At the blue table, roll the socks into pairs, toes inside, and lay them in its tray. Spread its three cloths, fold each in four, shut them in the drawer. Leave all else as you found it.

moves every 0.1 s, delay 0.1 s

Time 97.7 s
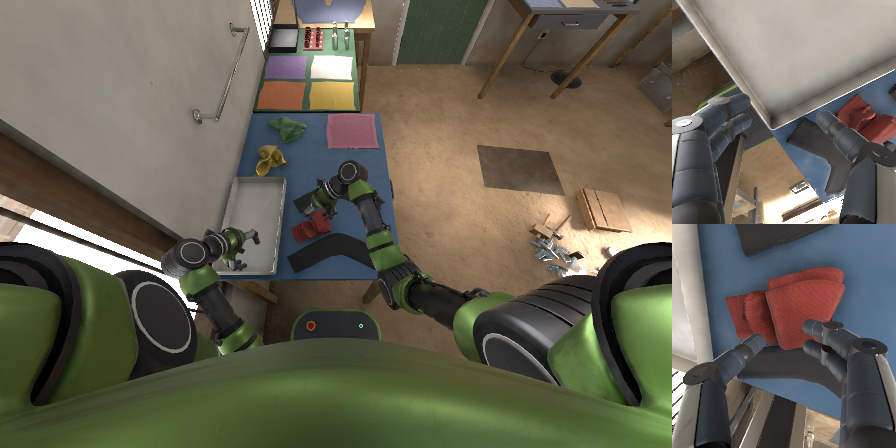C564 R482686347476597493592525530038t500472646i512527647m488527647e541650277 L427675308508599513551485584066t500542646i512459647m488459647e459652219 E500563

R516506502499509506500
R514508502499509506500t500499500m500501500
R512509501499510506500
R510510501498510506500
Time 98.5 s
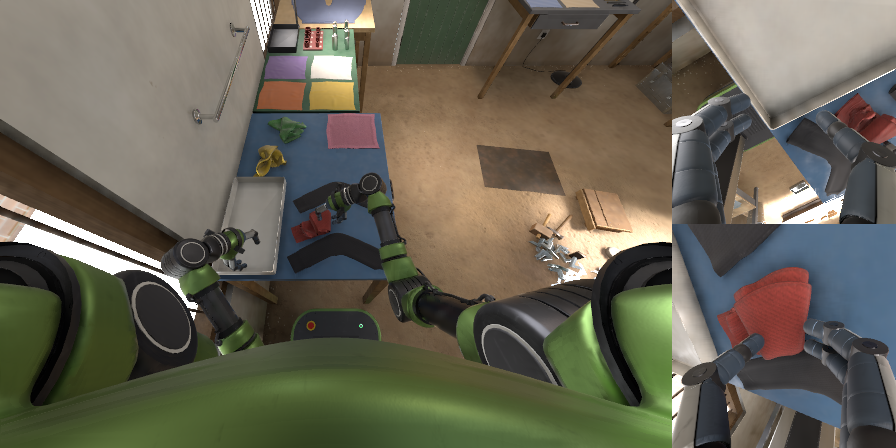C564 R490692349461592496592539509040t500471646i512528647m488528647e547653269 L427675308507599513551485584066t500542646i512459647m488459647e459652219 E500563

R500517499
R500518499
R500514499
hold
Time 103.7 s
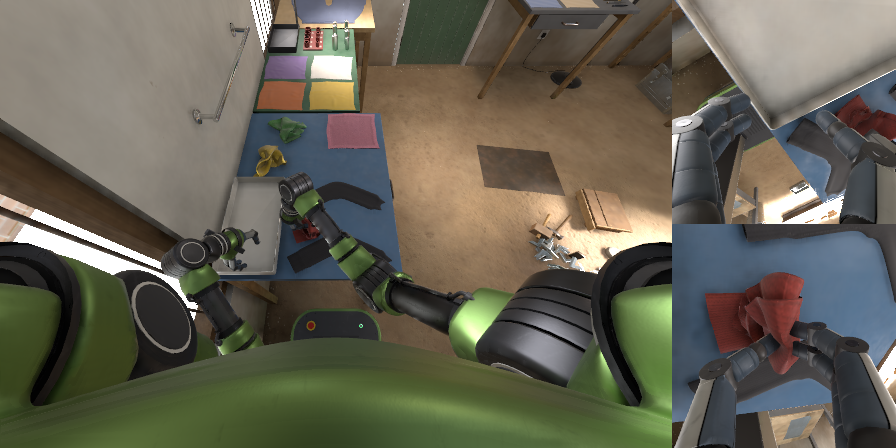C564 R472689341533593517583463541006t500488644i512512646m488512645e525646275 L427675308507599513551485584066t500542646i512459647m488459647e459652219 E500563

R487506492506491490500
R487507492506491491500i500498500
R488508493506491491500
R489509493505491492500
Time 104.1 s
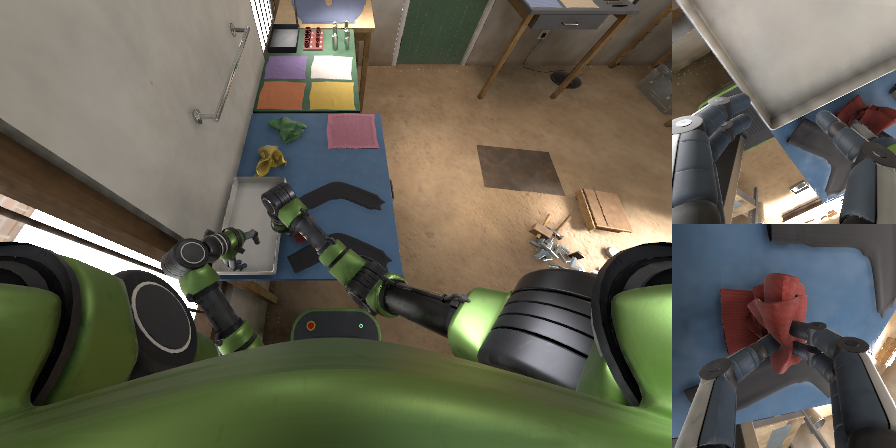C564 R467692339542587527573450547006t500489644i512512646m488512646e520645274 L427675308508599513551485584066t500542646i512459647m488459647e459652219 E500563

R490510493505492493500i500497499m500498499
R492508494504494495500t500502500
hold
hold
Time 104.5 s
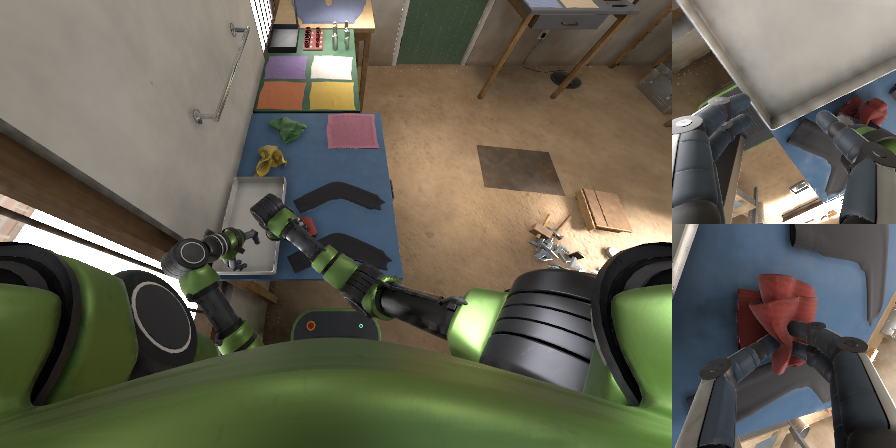C564 R464695337546581536564442550006t500489644i512512646m488511645e517644272 L427675308508599513551485584066t500542646i512459647m488459647e459652219 E500563

R500500499
Ri500497499m500498500
hold
Rt500502499
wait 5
R501499499498500502500
R500499499496500504500t500499501i500499500m500501500
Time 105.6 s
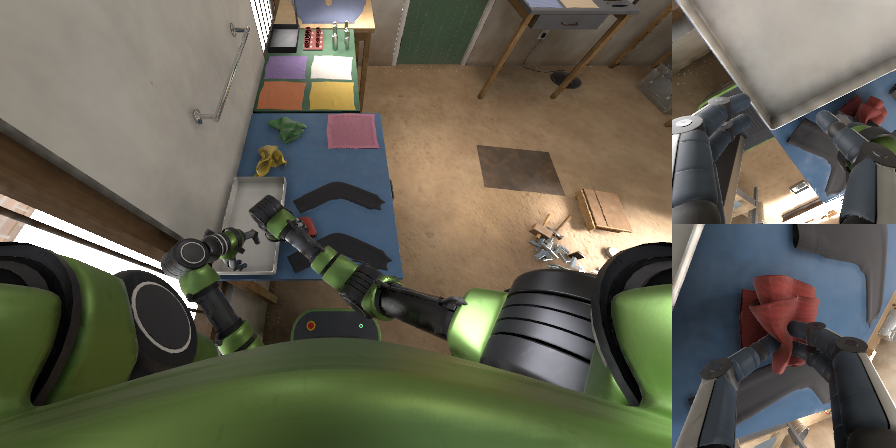C564 R463695337546581536564441550005t500489644i512512646m488511646e516644272 L427675308508599513551485584066t500542646i512459647m488459647e459652219 E500563

R499500498495500507500t500495501i500503500m500504500
R497500497494500508500t500493501i500505500m500506500
R494501494494500509500t500486500i500514500m500514500
R492502492493500509500t500495501i500507501m500508501
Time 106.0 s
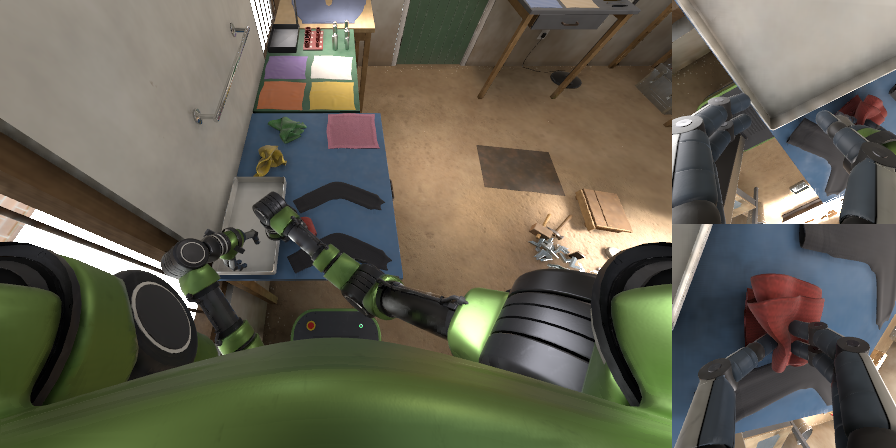C564 R463695337541586532567448553012t500485645i512514646m488514646e518645273 L427675308508599513551485584066t500542646i512459647m488459647e459652219 E500563

R494502493492500510500t500490500i500512500m500514500
R496501495492500510500t500496500i500504500m500505500
R499499498492500510500t500491500i500508500m500509500
R501498499492500511500t500496500i500504500m500505500
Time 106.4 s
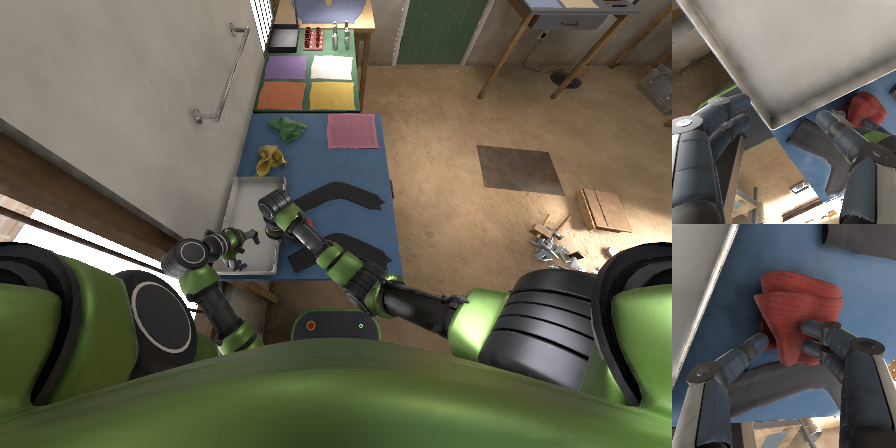C564 R460696335531592524572461557035t500474645i512526647m488527646e520645273 L427675308508599513551485584066t500542646i512459647m488459647e459652219 E500563

R503496501492500511500t500494500i500507500m500508500
R503494501492500511500t500496500i500506499m500507500
R503491502492500511500t500495500i500507499m500507500
R504490502491500510500t500496500i500505500m500506500
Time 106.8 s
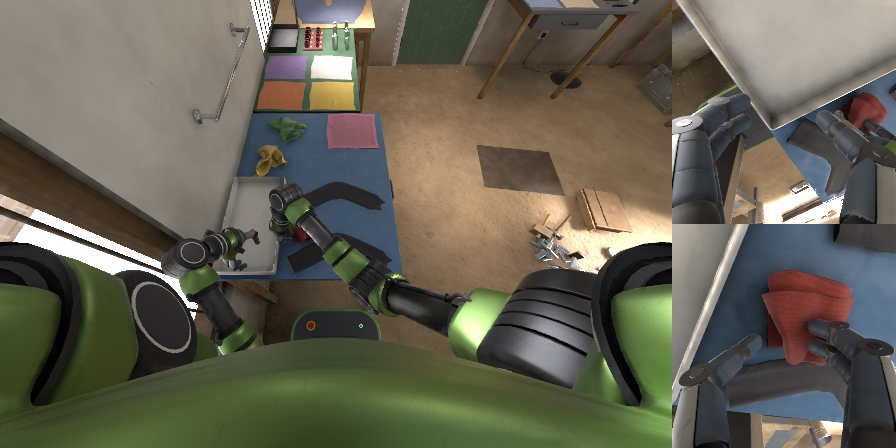C564 R460695334518597515576477560049t500468645i512533647m488534646e523646275 L427675308508599513551485584066t500542646i512459647m488459647e459652219 E500563

R505488502492500510500i500501500m500505500
R505487503492500510500t500497500i500500501m500504500
R506486503493500509500i500499500m500499500
R506485503493500509500t500497500i500501500m500499500
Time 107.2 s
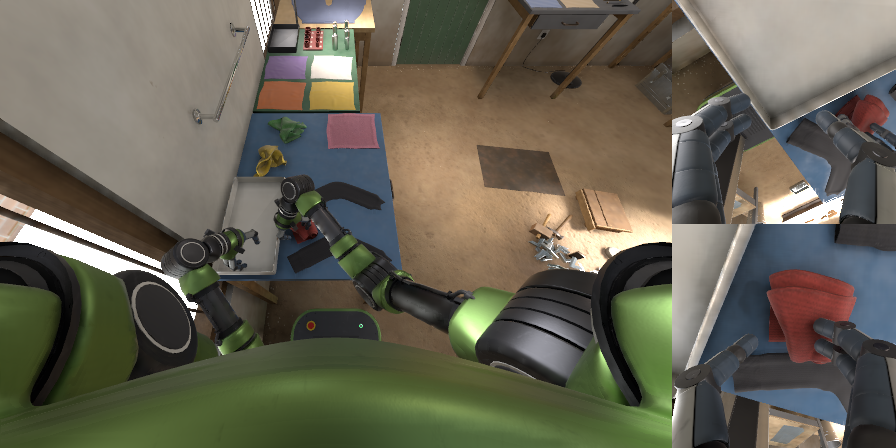C564 R461691335506600505578492562057t500464645i512537646m488539646e525646277 L427675308508599513551485584066t500542646i512459647m488459647e459652219 E500563

R506484503494500508500m500498500
R505485503495500507500i500501500
R504489502
hold
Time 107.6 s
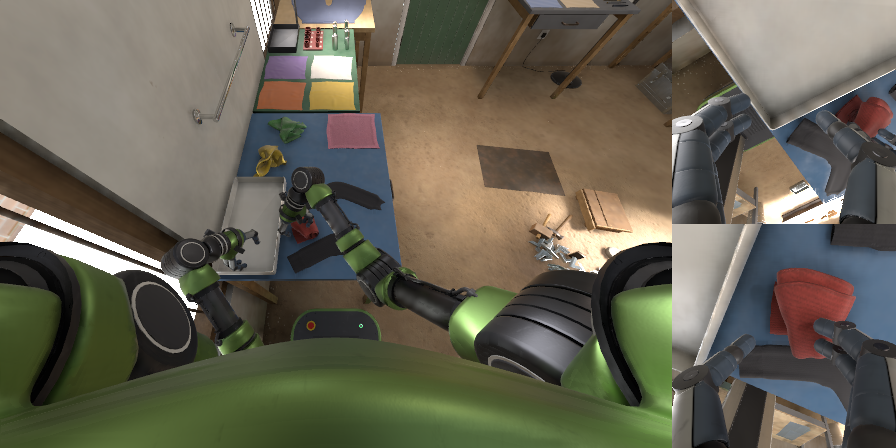C564 R462686336496600497579505562060t500461645i512538646m488538646e527646279 L427675308508599513551485584066t500542646i512459647m488459647e459652219 E500563

hold
hold
hold
hold
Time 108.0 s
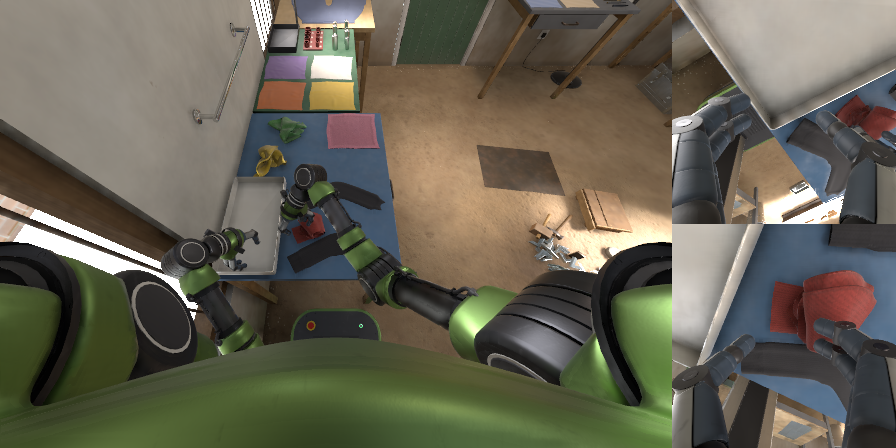C564 R463685337495600496578507562060t500461645i512538646m488538646e528645280 L427675308508599513551485584066t500542646i512459647m488459647e459652219 E500563

hold
hold
hold
hold
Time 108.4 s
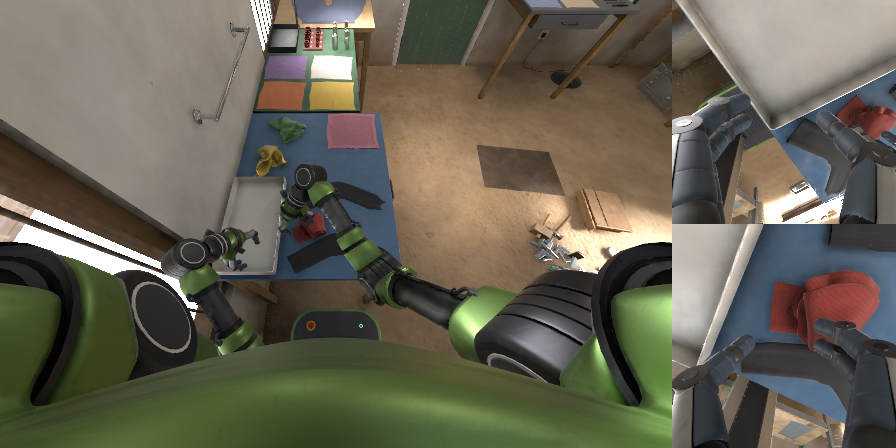C564 R463685337495600496578507562060t500461645i512538646m488538646e528645280 L427675308508599513551485584066t500542646i512459647m488459647e459652219 E500563

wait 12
R505500502499501501500
R510500504498502503500
R514500507498503504500
R516500507498503504500t500499500i500501500m500501500
R517500508497503504500
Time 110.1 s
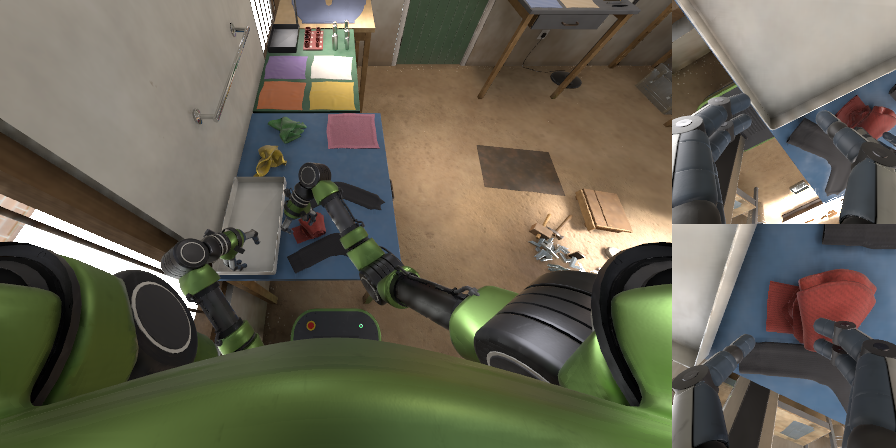C564 R465685338492600494579510560060t500461645i512538646m488538646e530646280 L427675308508599513551485584066t500542646i512459647m488459647e459652219 E500563

R518501508497503504500
R518501508497504505500t500499500
R518502508497504505500i500501500
R517502508497505506500
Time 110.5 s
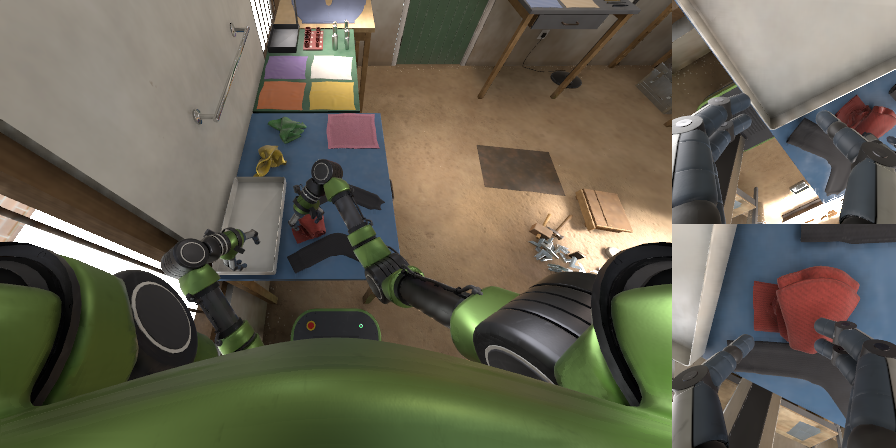C564 R471686341487599491581516556061t500460645i512538646m488539646e533646280 L427675308508599513551485584066t500542646i512459647m488459647e459652219 E500563

R516503508497505506500t500499500i500501500m500501500
R515503507496505506500i500501500
R514504506496504506500t500499500i500501500
R512504505496504505500
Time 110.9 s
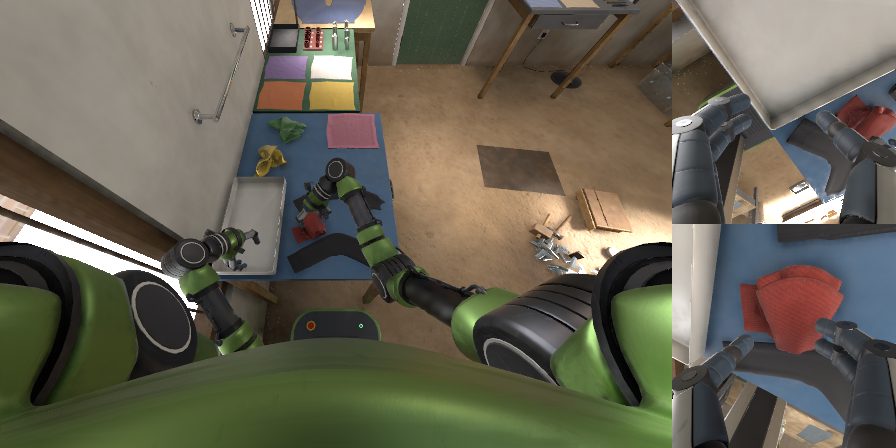C564 R476687344479597488583524551062t500460645i512539646m488539646e537647281 L427675308508599513551485584066t500542646i512459647m488459647e459652219 E500563

R510505504497505505500t500499500i500501500m500501500
R508505503497505505500
R506506502497505506500
R504506501
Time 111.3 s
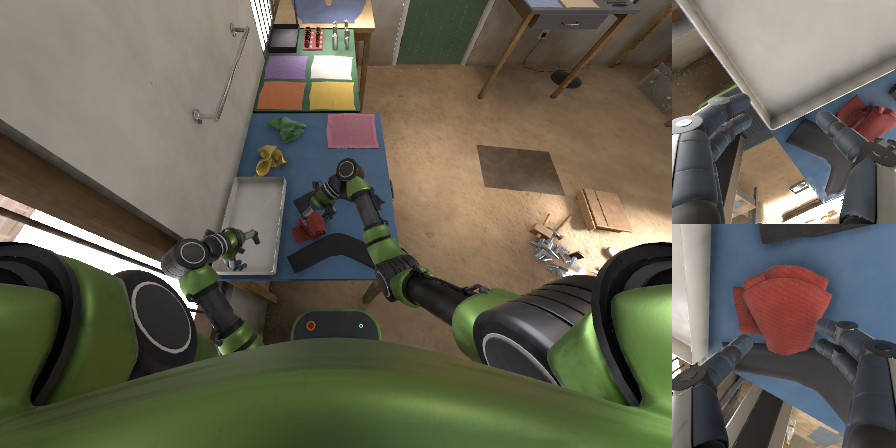C564 R480689346472595485584532545064t500459645i512540646m488540646e539648281 L427675308508599513551485584066t500542646i512459647m488459647e459652219 E500563

R502508499498502503500
R501510499
R500512499
R500513499
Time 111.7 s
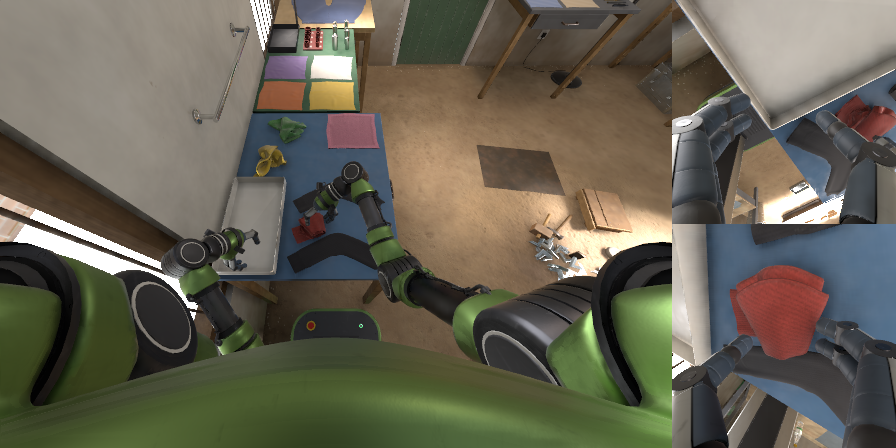C564 R480691346468593483584536541064t500459645i512540646m488540646e540648280 L427675308507599513551485584066t500542646i512459647m488459647e459652219 E500563

R501514499
R501514499
R501513500
R500508500
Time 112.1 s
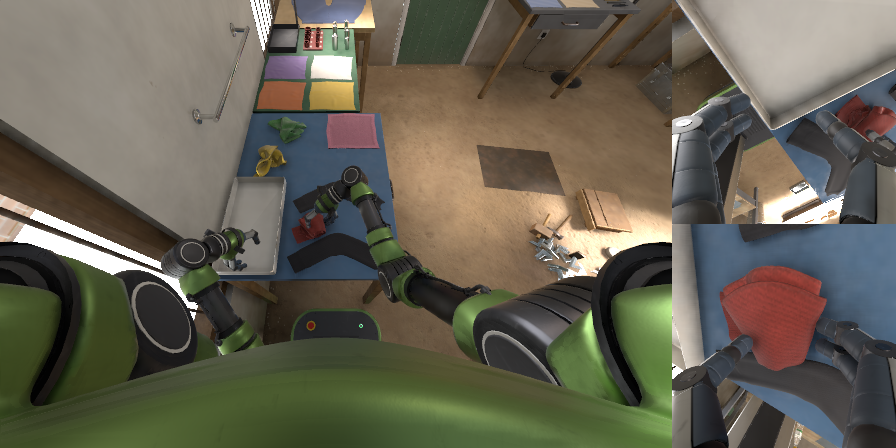C564 R480696346467593483584537541064t500459645i512540646m488540646e541648280 L427675308507599513551485584066t500542646i512459647m488459647e459652219 E500563

hold
hold
Ri500502501m500501501
hold
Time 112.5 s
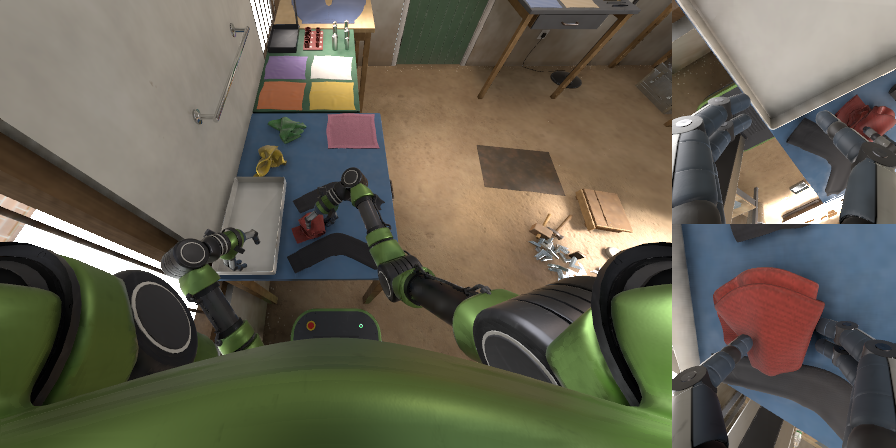C563 R483693354468593484584536541063t500459645i512539646m488539646e542643288 L429670316508599513552485584066t500542646i512459647m488459647e460648226 E500563

Rm500502501
Ri500503500
Rt500502500i500499500m500499500
Rt500505500i500496500m500496500
R499502498t500506500
R499502498t500506500i500495500m500495500
R499502498t500506500i500495500m500495500
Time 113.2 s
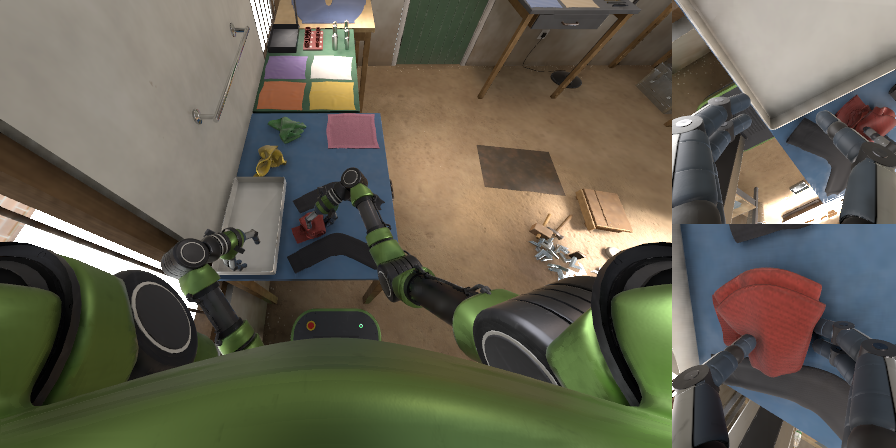C564 R480698346468593484584536541056t500463645i512536646m488536646e540648281 L427675308507599513551485584066t500542646i512459647m488459647e459652219 E500563

R499502498t500505499i500495500m500495500
R499502498500500501500t500505499i500495500m500495500
Rt500505499i500495499m500495499
R500502498499500501500t500505500m500496500
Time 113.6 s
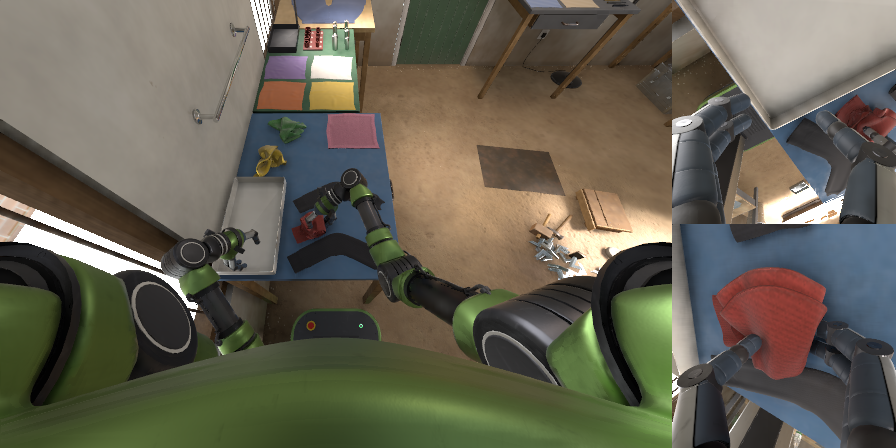C564 R480699346467593484584536541044t500469645i512530646m488530646e540648281 L427675308507599513551485584066t500542646i512459647m488459647e459652219 E500563

Rt500504500i500496500m500496500
R500501499t500504500
R499501498t500504499i500496500m500497500
R499501498m500497500
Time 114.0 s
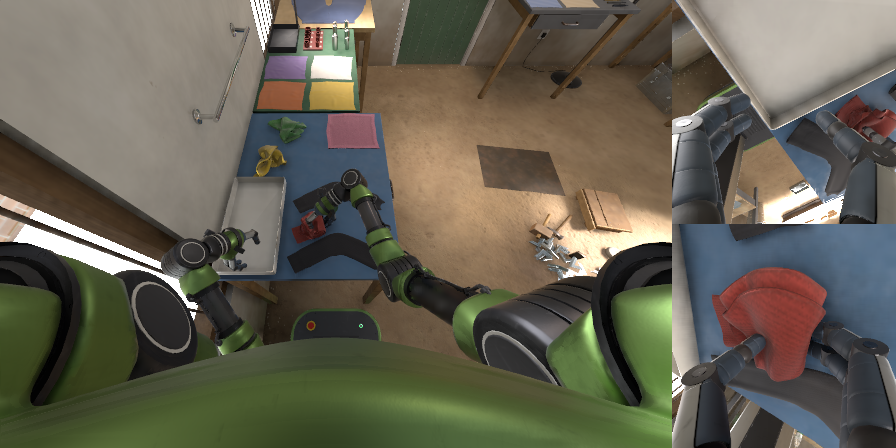C564 R480700346467593483583537541036t500473645i512526646m488526646e540648281 L427675308507599513551485584066t500542646i512459647m488459647e459652219 E500563

R499502498500500501500t500504500i500497500m500497500
Ri500497500
Rt500503500m500498500
Rt500504499i500497500m500498500
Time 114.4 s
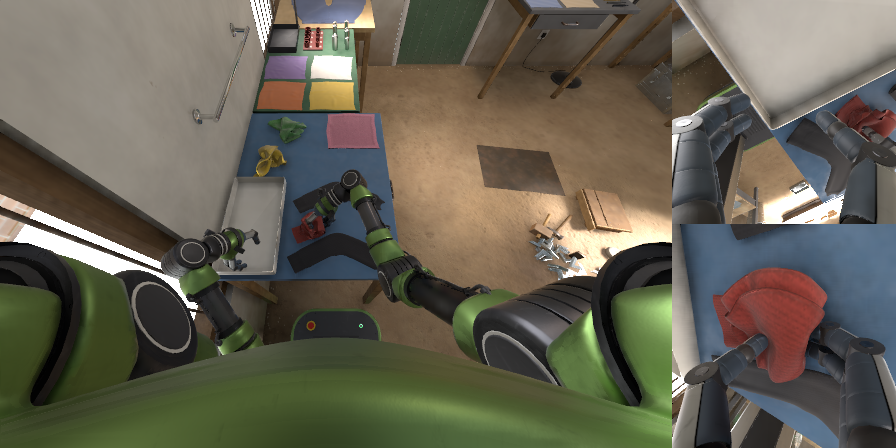C563 R482695353466592483583538540031t500475645i512523646m488523646e542643288 L429670316508599513552485584066t500542646i512459647m488459647e460648226 E500563

Rm500498500
Rm500498500
Rt500503500i500498500m500498500
hold
Rt500503500i500498500m500498500
Ri500497500
Rt500504499m500498500
Rm500497500
hold
hold
Rt500504500i500498500
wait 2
Rt500504499i500497499m500497499
hold
Rt500505499
hold
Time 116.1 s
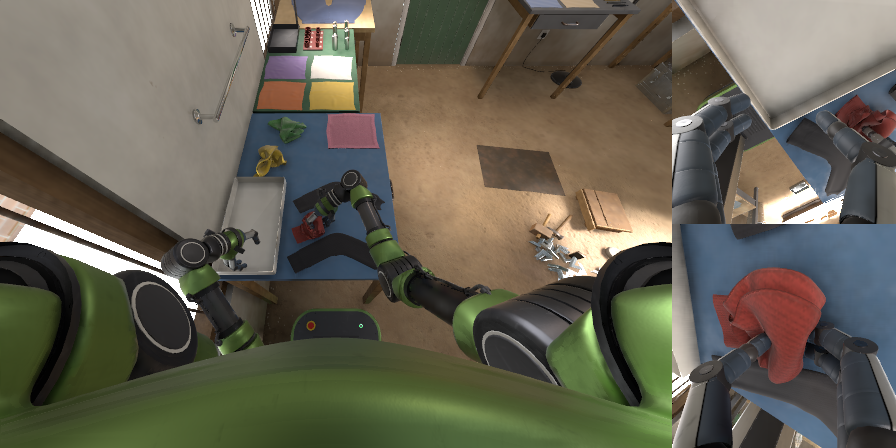C564 R479700346466592483583538541022t500479645i512518646m488519646e540648281 L427675308507599513551485584066t500542646i512459647m488459647e459652219 E500563

Rt500504499
hold
R499498499502500497500
R498495499503500493500
R496493498505500490500
R495491497506500488500m500498500
R494490496507500486500
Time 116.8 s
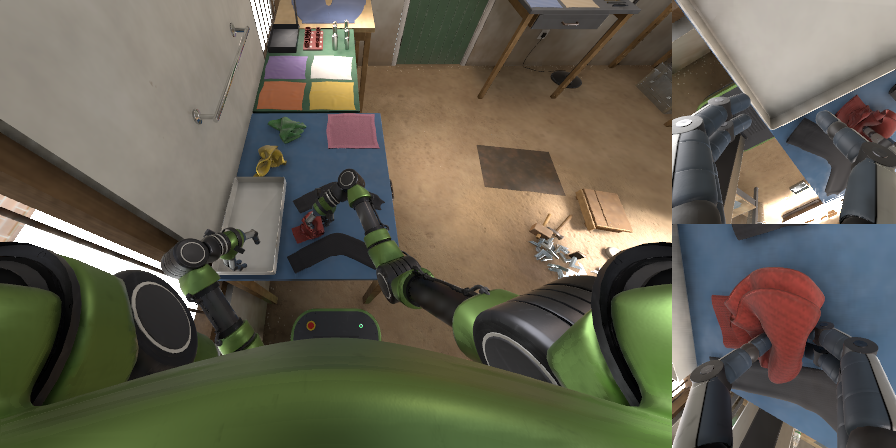C564 R479699345472595486585532542021t500480645i512518646m488518645e539648280 L427675308507599513551485584066t500542646i512459647m488459647e459652219 E500563

R493490496508500485500t500503499i500497500
R492490495508500484500m500498500
R490490495509500483500
R489490494509500482500t500503500
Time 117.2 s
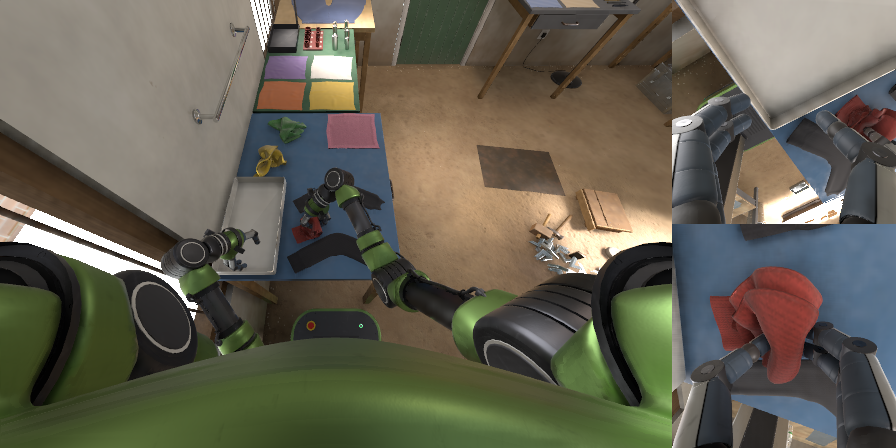C564 R477696344489599494589512544020t500481644i512518646m488518646e536648278 L427675308507599513551485584066t500542646i512459647m488459647e459652219 E500563

R487490493509500482500m500497499
R486492493509500482500i500497499
R486494493509500482500t500504499
R486497492509500481500
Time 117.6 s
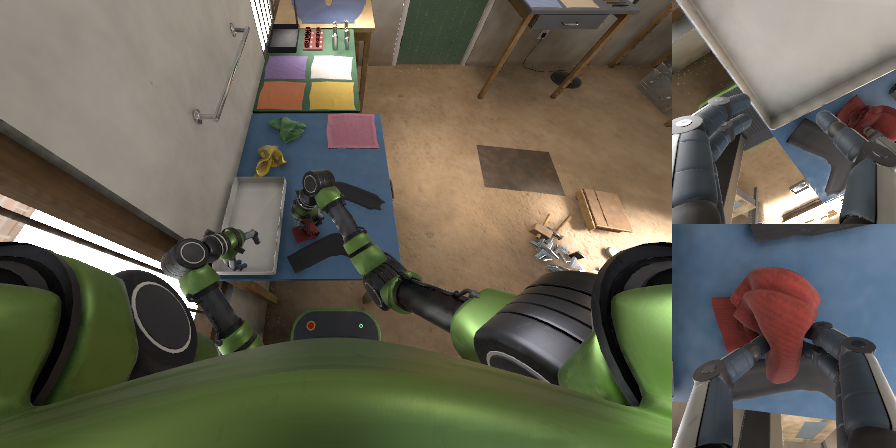C564 R473693343511599505589488544019t500482645i512517646m488517646e530647277 L427675308507599513551485584066t500542646i512459647m488459647e459652219 E500563

R486499492509500481500m500497500
R486501492509500482500i500497499
R486502492509500483500
R486503493509500483500i500496499
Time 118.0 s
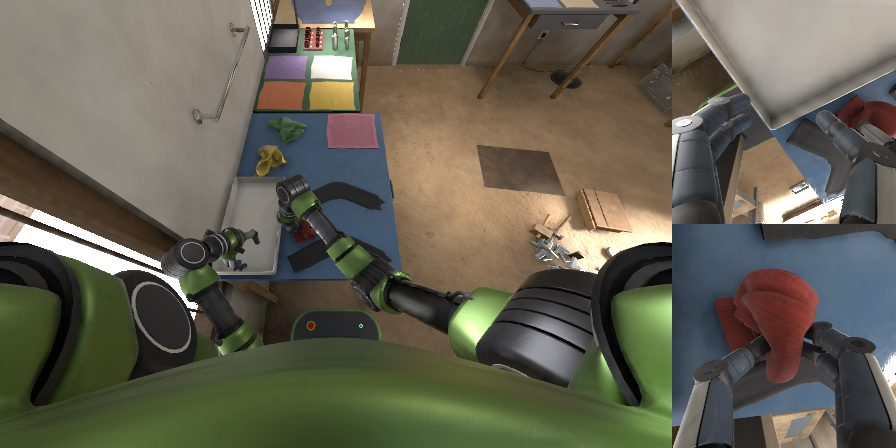C564 R469693341533593515583464541017t500483645i512517646m488517646e523645276 L427675308507599513551485584066t500542646i512459647m488459647e459652219 E500563

R487504493509500483500m500497499
R488504494508499484500
R490506494508499486500
R492506495507500488500
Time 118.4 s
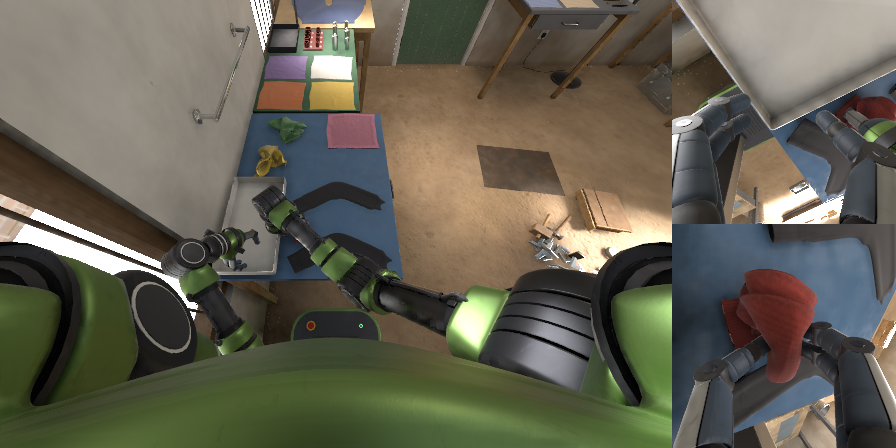C564 R464694339551582525574443537017t500483645i512516646m488517646e515642276 L427675308508599513551485584066t500542646i512459647m488459647e459652219 E500563

R495505496505500492500
Rm500497499
hold
R500499499500500500500
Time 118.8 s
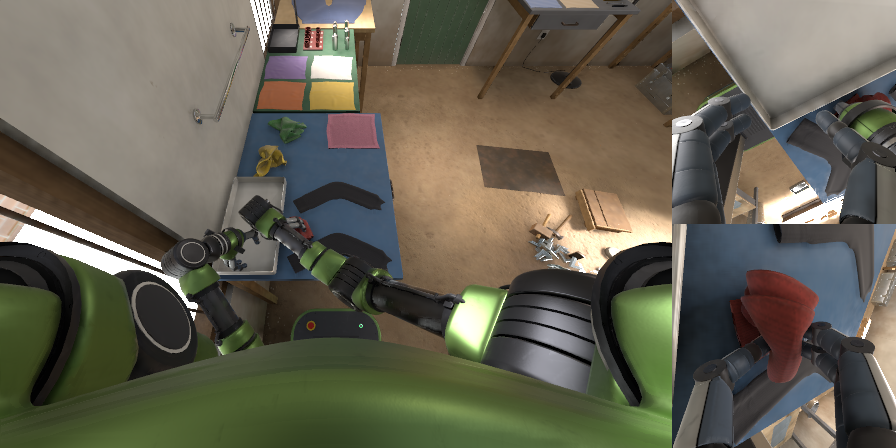C564 R462696338560574530566433533017t500483645i512516646m488517646e510639275 L427675308508599513551485584066t500542646i512459647m488459647e459652219 E500563

hold
hold
hold
hold
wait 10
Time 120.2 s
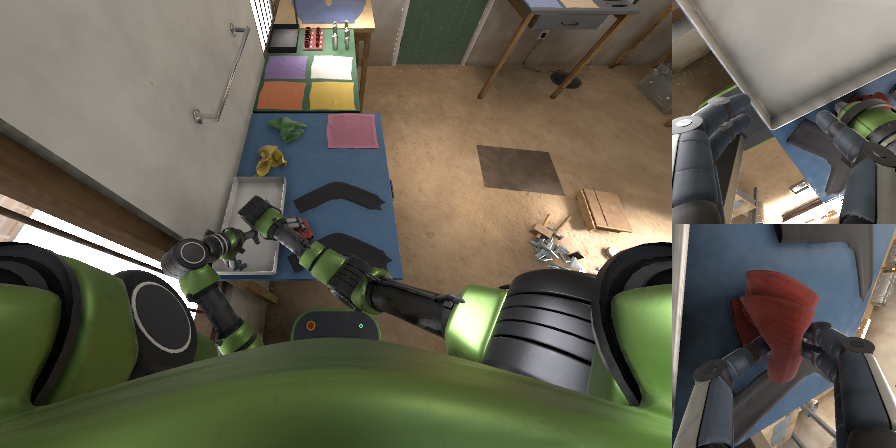C564 R462695338560574530566433533017t500483645i512516646m488517646e509639275 L427675308508599513551485584066t500542646i512459647m488459647e459652219 E500563

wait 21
R501499499499500502500
R501499499498500504500t500503499
R501499499497500506500t500502500i500498500m500498500
R500499499497500506500t500498500i500502500m500502500
R499499499497500507500t500496501i500504500m500504500
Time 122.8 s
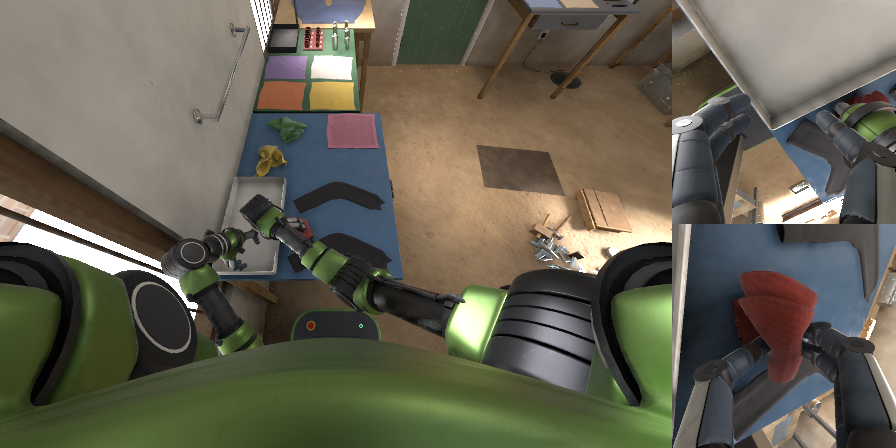C564 R462695338558577528569436534017t500483645i512517646m488517646e511640275 L427675308508599513551485584066t500542646i512459647m488459647e459652219 E500563

R498499498497500508500t500495501i500505500m500505500
R498499498496500508500t500495500i500505500m500505500
R497499497496500508500t500494500i500506500m500505500
R497499497496500509500i500504500
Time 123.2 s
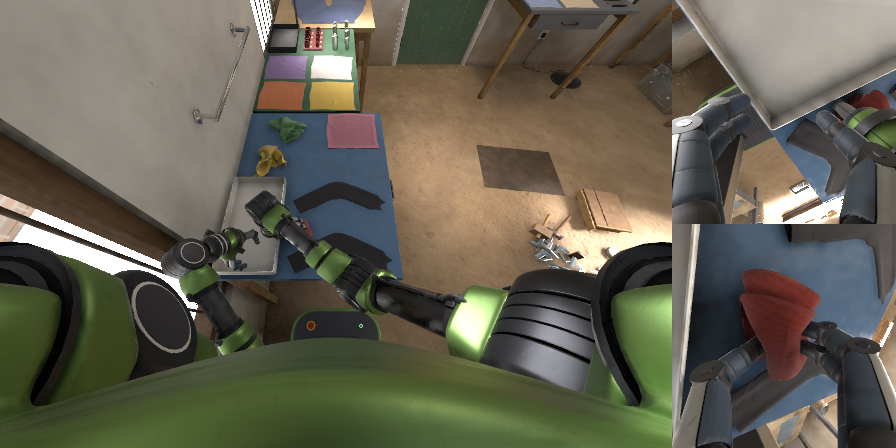C564 R461695337550583525574444537027t500477646i512522646m488522647e513641275 L427675308508599513551485584066t500542646i512459647m488459647e459652219 E500563

R496500497496500509500t500496500i500504500m500504500
R494500496496500509500t500495500i500505500m500506500
R492500495495500509500i500504500m500504500
R494500496495501510500t500494500i500506500m500506500
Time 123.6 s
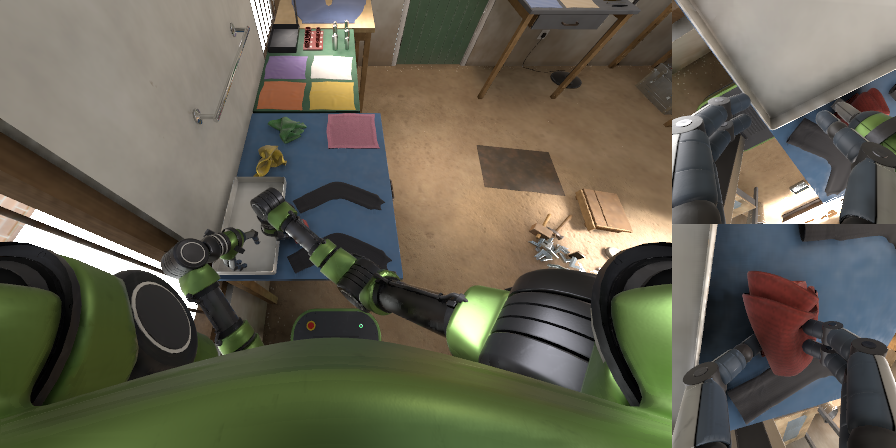C564 R459696336541589521579454539038t500472645i512527646m488527647e515642275 L427675308508599513551485584066t500542646i512459647m488459647e459652219 E500563

R497499497495501510500t500496500i500504500
R500498499495500510500t500495500i500505500m500506500
R502496499495500510500t500496500m500504500
R503495500495500510500t500495500i500505500m500505500
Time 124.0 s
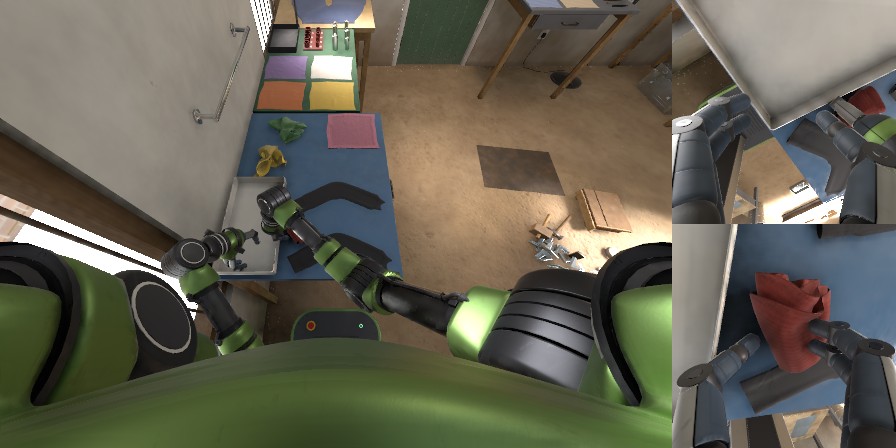C564 R457696335531594515584466541050t500466645i512533646m488533647e518643276 L427675308508599513551485584066t500542646i512459647m488459647e459652219 E500563

R503493500495500510500
R504492501495500510500t500496500i500505500m500504500
R504491501496500510500t500496500i500504500m500504500
R506490502496500510500t500496500i500504500m500504500
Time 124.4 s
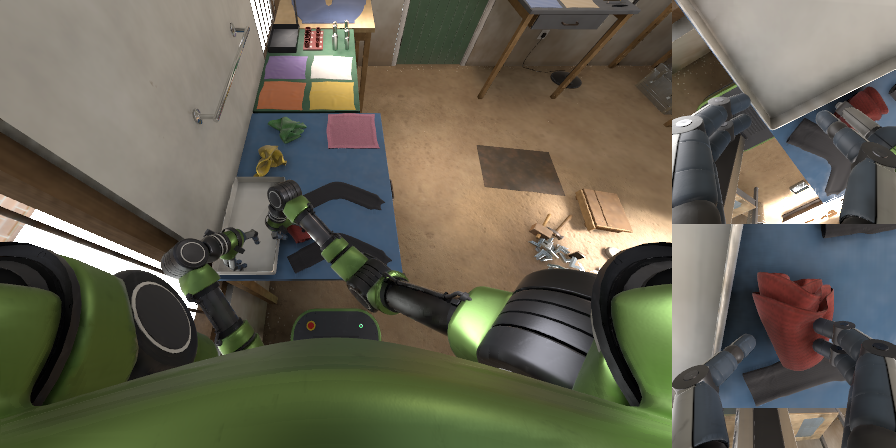C564 R457694335519598509588479543059t500461645i512538646m488538647e521645276 L427675308508599513551485584066t500542646i512459647m488459647e459652219 E500563

R506488502496500510500t500496500i500504500m500504500
R507487503496500509500t500497500m500504500
R508487502496500509500t500496500i500504500m500504500
R509487503496500508500
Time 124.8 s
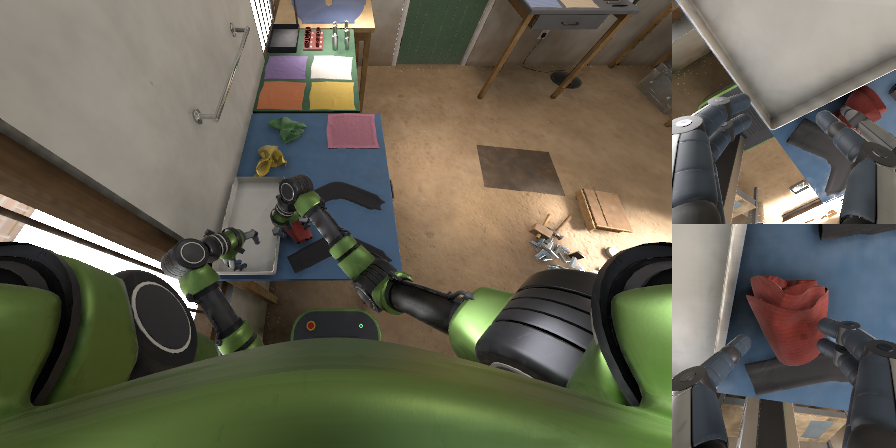C564 R459690336507600504590492544068t500457645i512542646m488542647e525646276 L427675308508599513551485584066t500542646i512459647m488459647e459652219 E500563

R510487503496500508500t500496500i500504500m500503500
R510486504496500507500t500498500
R510487504496500507500t500497500i500503500m500503500
R510487504497500506500
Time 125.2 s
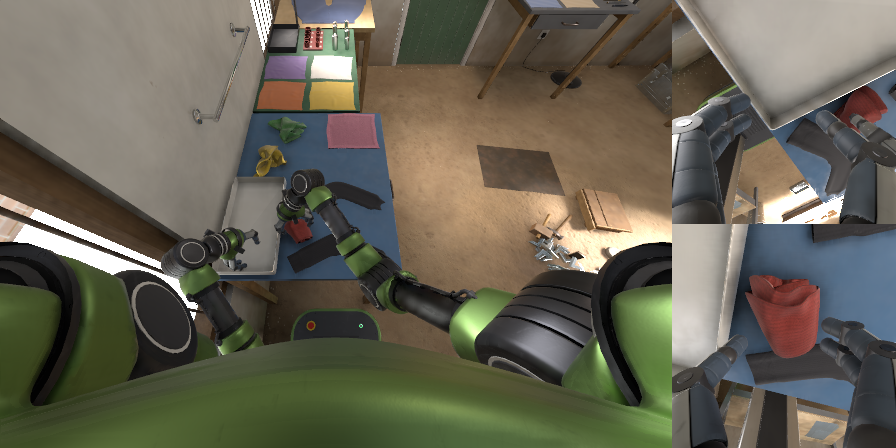C564 R462686337498600499590502544075t500453645i512546646m488545647e528647277 L427675308508599513551485584066t500542646i512459647m488459647e459652219 E500563

R509488504497500506500
R507491502
hold
hold
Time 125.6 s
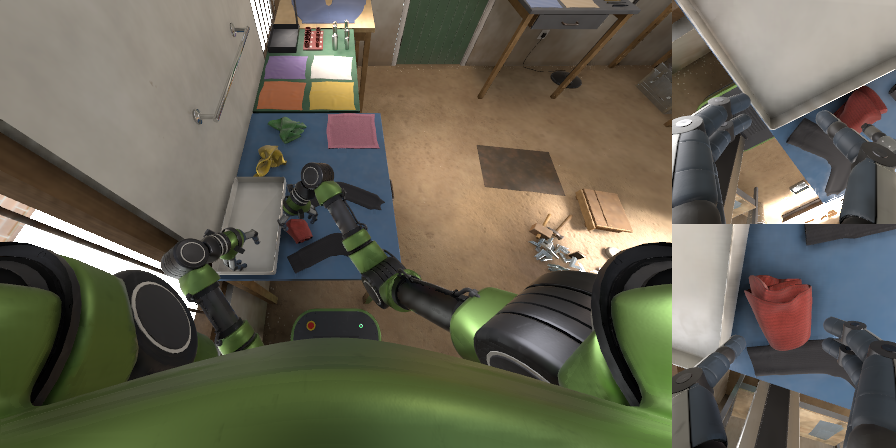C564 R464682339491599495589510544079t500451645i512547646m488547647e531647278 L427675308508599513551485584066t500542646i512459647m488459647e459652219 E500563

hold
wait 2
R508498502500503500500t500501500i500499500 L504499502500501500500t500501500i500499500m500499500
R515496505500505500500t500504500i500496500m500497500 L508499506499502501500t500502500i500498500m500498500
R523495507500507500500t500503500i500498500m500498500 L511499509499503501500
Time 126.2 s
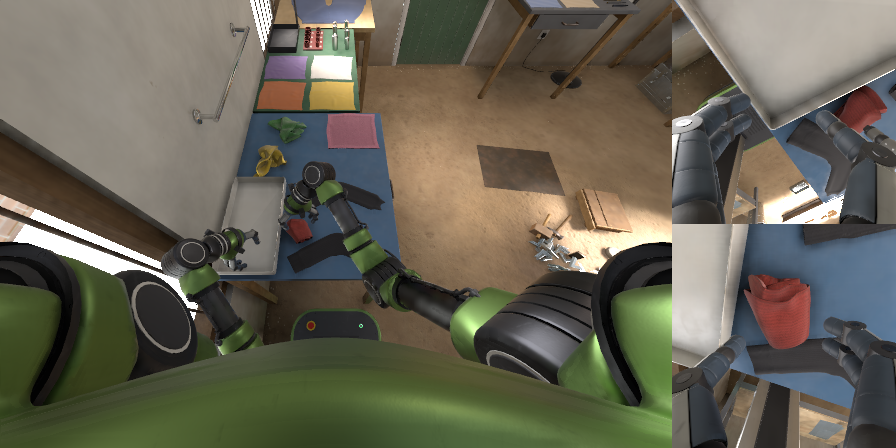C564 R465681339490599495590511543079t500451645i512547646m488547647e531647278 L427675308508599513552485584067t500542646i512459647m488459647e459652219 E500563

R526494509500509500500t500503500i500497500m500497500 L512499510499503501500t500503500i500497500m500497500
R529494510500510499500t500502500m500497500 L513499511499504501500
R530494511500510499500t500503500i500497500 L514499512498504501500t500503500i500497500m500497500
R532495511500511499500t500503500i500497500m500497500 L514499513498505501500
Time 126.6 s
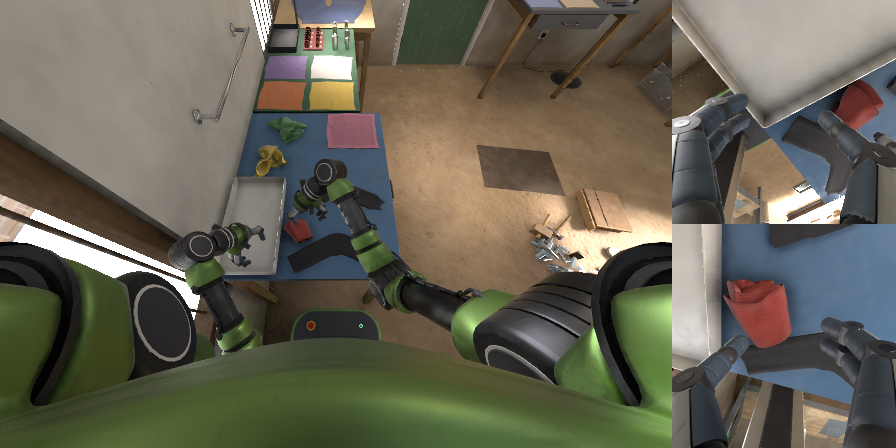C564 R473679342490599496593511534073t500455645i512544646m488544647e535648277 L431675312507599511555487583072t500545646i512456647m488456647e455653220 E500563

R534496512501511499500t500503500 L515499513498505501500t500504500i500497500m500497500
R535497512501512499500t500506500i500495500m500495500 L515499514499505501500t500503500
R536496513501512499500t500505500i500495500m500495500 L517500514499505501500t500503500i500497500m500497500
R536497514500512499500t500501500i500499500m500499500 L517499514499505501500
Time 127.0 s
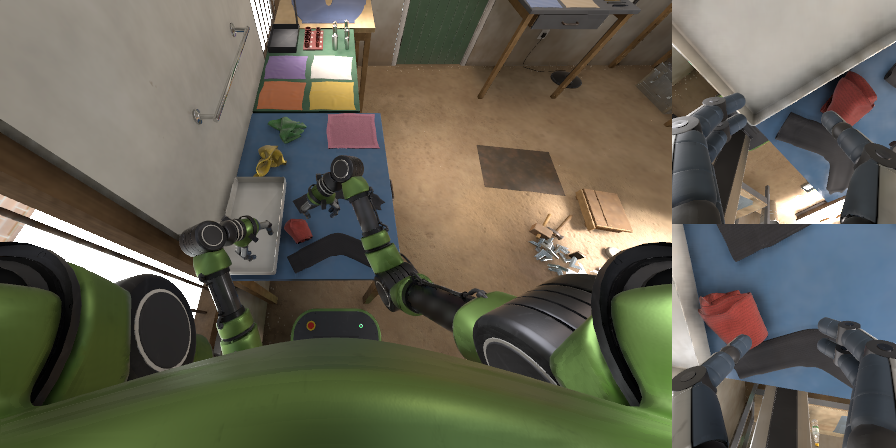C564 R485678347491600498597510521066t500459646i512541646m488541647e539650276 L436675317506599508560490579078t500548646i512453647m488453647e450655223 E500563

R537499515500512499500t500504500i500496500m500496500 L517500514498506501500t500502500i500498500m500498500
R537500515500512499500t500503500 L517500514498506501500m500498500
R538501515500512498500i500498500m500498500 L517501514499506501500i500498500
R538501516500512498500t500506499i500495499m500495499 L517502513499506501500t500501500
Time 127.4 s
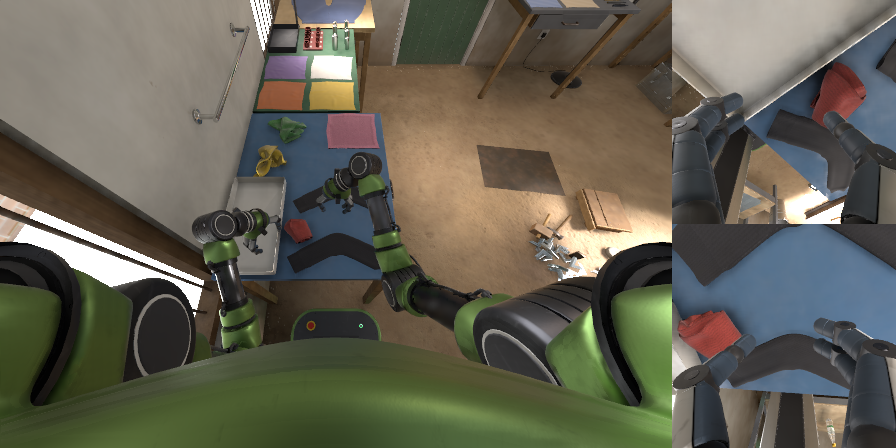C564 R497678352491600499599509507057t500463646i512537647m488537647e543651275 L441675322505600506565492575082t500550646i512451647m488451647e446656229 E500563

R538503516500512497500t500505500i500495500m500495500 L518504513499507501500t500501500m500499500
R537504516500511498500m500495500 L518505513499507501500i500499500m500499500
R537505516500511498500t500501500i500499500m500499500 L517507513499507501500t500501500i500499500m500498500
R536506516500511498500t500505499i500497500m500496500 L516507513499506501500t500501500
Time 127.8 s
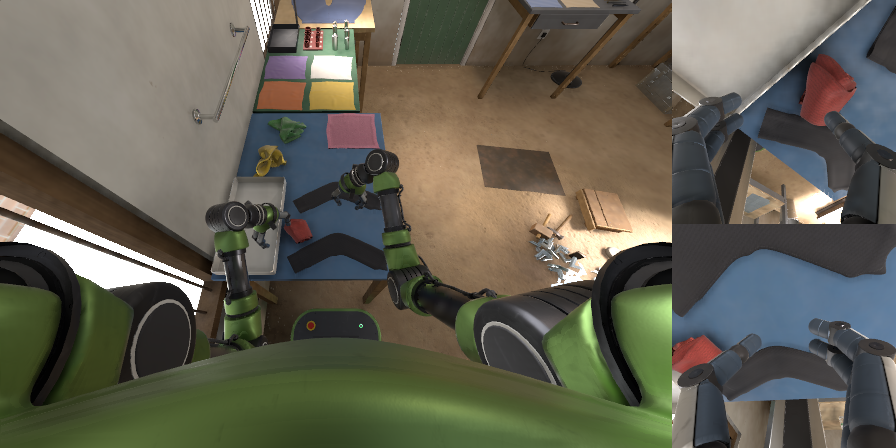C564 R511679358494600500599506492047t500468645i512532646m488532646e547651276 L447677327504600504571494570084t500551646i512450647m488450647e444656234 E500563

R535507516500511497500t500504500i500495500m500495500 L516508513499506502500t500502500i500498500
R534507515500511498500 L516508512499506502500i500499500
R533508515500510498500t500503500i500496500m500495500 L516508511499506501500i500499500m500499500
R532509514500510498500t500500501i500500501m500499500 L515508511499506501500i500499500
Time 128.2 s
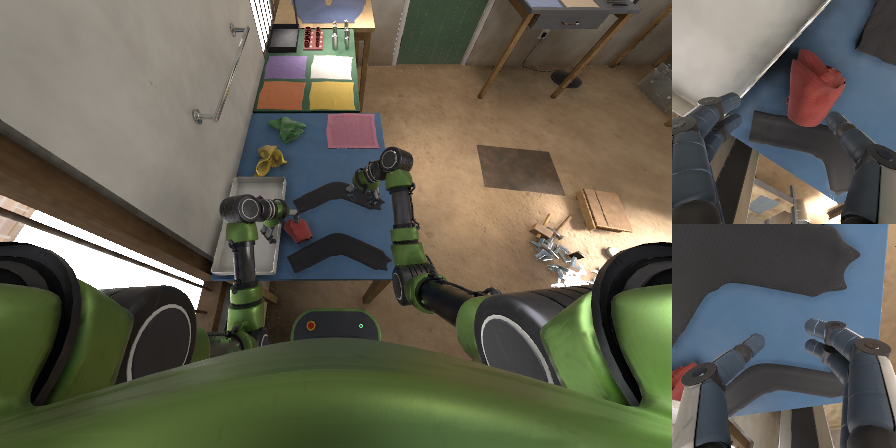C564 R523681364496600500598504479039t500472645i512528646m488528646e550650277 L453680332502600502576497565087t500553646i512449647m488449647e443657239 E500563

R530509514500509498500t500504500i500498500m500497500 L514509510499506501500m500499500
R528509513500509498500t500503500i500497500m500497500 L513509509500505501500
R526508513500508498500i500498500m500498500 L512508508500505501500t500501500i500499500m500499500
R524508511500508498500t500505498i500495499m500496499 L511508507499504500500
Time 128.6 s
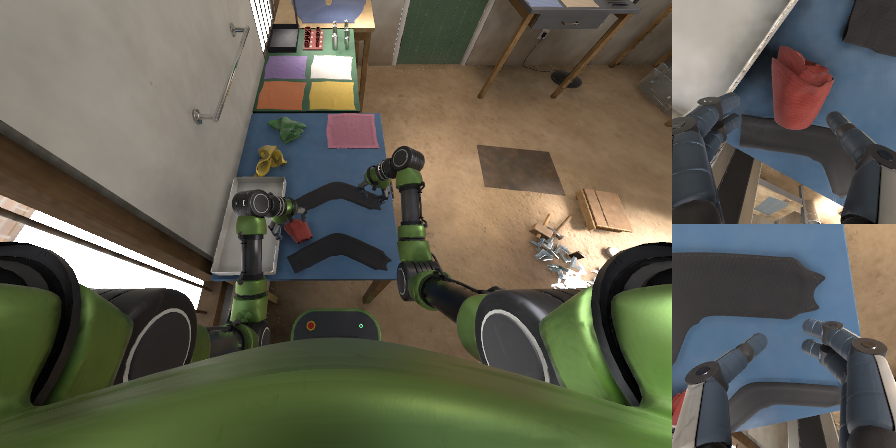C564 R534685369498600500595502468033t500475645i512526647m488525646e552649279 L458683335501600501581499559088t500553646i512448647m488448647e442657243 E500563

R521507510500507499500t500501500i500499500m500500501 L510507506499504500500
R514505506500505499500t500503500i500497500m500498500 L507505504
Rt500500501
Rt500501500m500498500
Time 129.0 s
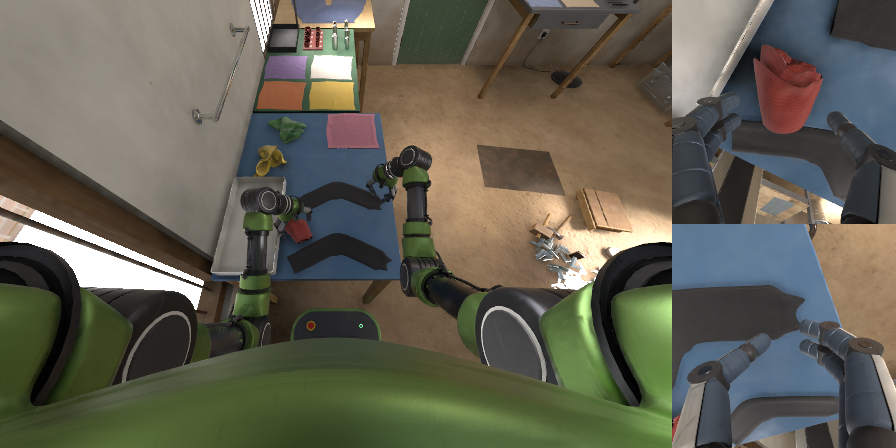C564 R541687373499600499592500460029t500478645i512523646m488523647e554648281 L461685338500600500583500555089t500554646i512448647m488448647e443657246 E500563

Rt500499500
Ri500499500
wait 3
R499499500
hold
hold
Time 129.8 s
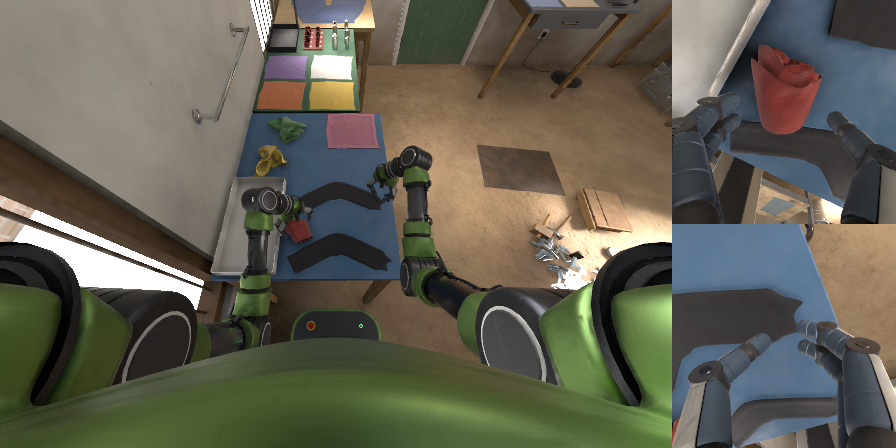C564 R542688373500600500591500459027t500478645i512521646m488521647e554648281 L461686338500600500584500555089t500554646i512448647m488448647e443657246 E500563

hold
L500504500
L499509500
L499515500
